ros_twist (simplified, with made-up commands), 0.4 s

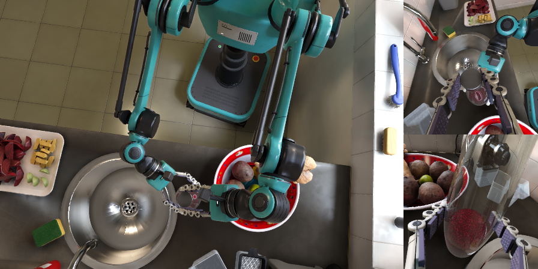R 829 64 120, 28 83 -47, 95 -32 0, 85. L 825 62 311, 23 -67 -70, -94 -33 0, 40. Camera 784 91 1073, -19 -7 -98, -35 94 0

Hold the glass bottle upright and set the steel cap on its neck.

right_twist: {linear: {x: 0.000, y: 0.000, z: 0.000}, angular: {x: 0.00, y: 0.00, z: 0.00}}
right_gripper: {position: 0.076}
left_twist: {linear: {x: -0.001, y: 0.000, z: 0.000}, angular: {x: 0.00, y: 0.00, z: -0.02}}
left_gripper: {position: 0.056}
